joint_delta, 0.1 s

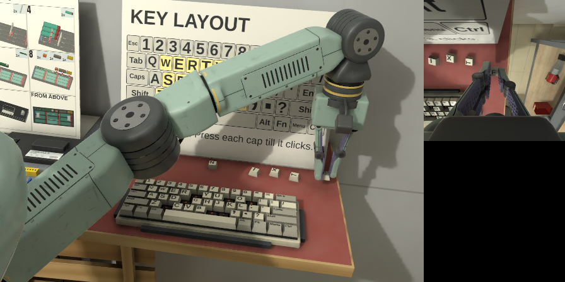R joints 42 112 86 35 81 110 114, 552 -572 45, 0 0 -100, -22 -98 0, 14. Torso joints 618. Camera -89 -306 474, 86 -7 -50, -6 -100 4

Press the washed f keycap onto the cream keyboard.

R453519478572478515465486
